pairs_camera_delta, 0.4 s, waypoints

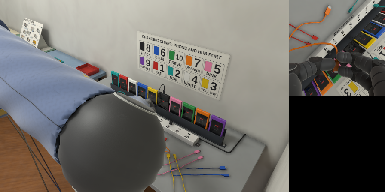R 33 93 1011, 28 19 94, -24 -94 26, 3, tips 0 -15 158, 15 8 161, -15 13 160. Base. Camera 1661, 1 -84 -54

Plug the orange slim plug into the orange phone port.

position x=+80 y=-1 z=-24 rotation rx=+28.2 ry=+9.6 rz=+23.1 grip=-3 thumb thumb_x=+0 thumb_y=+11 thumb_z=-6 index index_x=+0 index_y=-9 index_z=-6 middle middle_x=+0 middle_y=-10 middle_z=-5
